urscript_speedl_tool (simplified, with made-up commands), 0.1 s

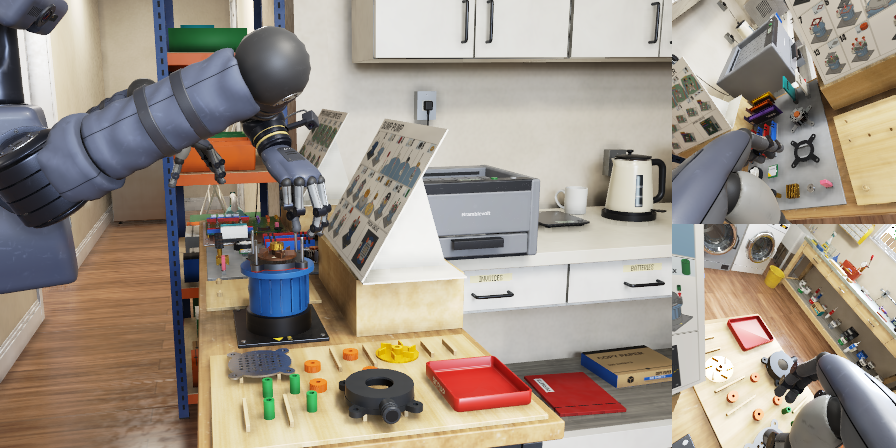R -52 223 1069, 3 100 -1, 64 -3 -77, 37, tips 15 20 125, 24 71 126, 6 72 125, -10 40 66, -21 39 59. L -321 206 1516, 0 100 0, -85 0 -53, 96, tips 15 12 123, 21 -106 124, 4 -106 125, -13 -107 122, -28 -104 102. Base. Camera 446, 0 20 98, 100 1 0

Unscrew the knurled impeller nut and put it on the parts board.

right: speedl(in_tool([0.030, -0.286, -0.003, -0.06, -0.04, 0.92]), a=5)
right: rq_move(171)
right: set_thumb([0.000, -0.055, 0.010])
right: set_index([0.000, 0.042, 0.000])
right: set_middle([0.000, 0.027, 0.010])
right: set_ring([0.000, 0.000, 0.000])
right: set_little([0.000, 0.000, 0.000])
left: speedl(in_tool([0.000, 0.000, 0.000, 0.00, 0.00, 0.00]), a=5)
left: rq_move(0)
left: set_thumb([0.000, 0.000, 0.000])
left: set_index([0.000, 0.000, 0.000])
left: set_middle([0.000, 0.000, 0.000])
left: set_ring([0.000, 0.000, 0.000])
left: set_little([0.000, 0.000, 0.000])
set_base([0.000, 0.000, 0.00])
